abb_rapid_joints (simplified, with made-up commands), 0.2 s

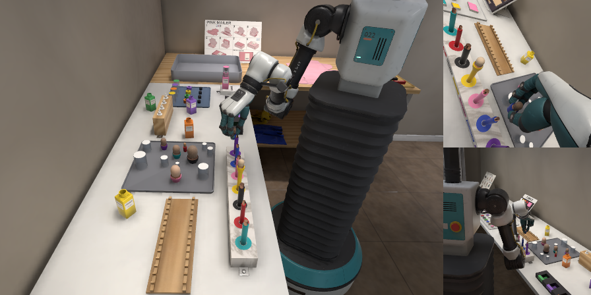R joints 5 15 134 -2 -103 25, 394 -311 171, 2 -3 -100, 92 -39 3, 10, tips 15 34 124, 24 59 126, 5 60 125, -10 42 56, -22 42 51. Torso joints 375. Base. Camera 1061 -7 620, -73 -38 -57, -48 88 3
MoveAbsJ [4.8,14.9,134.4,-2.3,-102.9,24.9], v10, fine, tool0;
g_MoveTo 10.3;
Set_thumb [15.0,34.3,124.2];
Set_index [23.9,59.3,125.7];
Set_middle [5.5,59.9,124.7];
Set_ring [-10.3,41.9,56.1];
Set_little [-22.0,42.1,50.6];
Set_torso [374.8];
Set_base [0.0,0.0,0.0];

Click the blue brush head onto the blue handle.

MoveAbsJ [1.2,11.5,136.3,-5.3,-101.0,24.2], v150, fine, tool0;
g_MoveTo 0.0;
Set_thumb [17.1,51.2,117.9];
Set_index [22.0,50.2,121.8];
Set_middle [5.4,52.2,121.4];
Set_ring [-10.5,42.1,56.1];
Set_little [-21.4,41.3,50.9];
